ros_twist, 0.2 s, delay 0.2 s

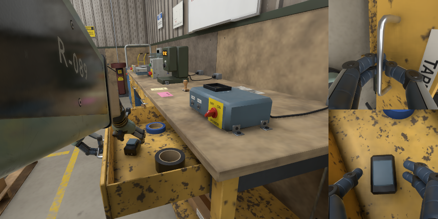R 656 282 63, 55 20 -81, 35 -94 0, 74, tips 0 -47 146, 12 44 147, -12 44 147. L 562 370 41, 49 -50 -72, 51 -51 69, 0, tips 0 0 143, 12 -3 144, -12 -3 144. Camera 143 -184 418, 82 47 -32, 49 -87 -4

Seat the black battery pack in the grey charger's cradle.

right_twist: {linear: {x: -0.002, y: 0.000, z: -0.004}, angular: {x: 0.00, y: 0.00, z: 0.00}}
right_gripper: {position: 0.061}
right_thumb: {thumb_x: 0.000, thumb_y: 0.022, thumb_z: 0.000}
right_index: {index_x: 0.000, index_y: -0.016, index_z: 0.000}
right_middle: {middle_x: 0.000, middle_y: -0.016, middle_z: 0.000}
left_twist: {linear: {x: 0.000, y: 0.000, z: 0.000}, angular: {x: 0.00, y: 0.00, z: 0.00}}
left_gripper: {position: 0.000}
left_thumb: {thumb_x: 0.000, thumb_y: 0.000, thumb_z: 0.000}
left_index: {index_x: 0.000, index_y: 0.000, index_z: 0.000}
left_middle: {middle_x: 0.000, middle_y: 0.000, middle_z: 0.000}
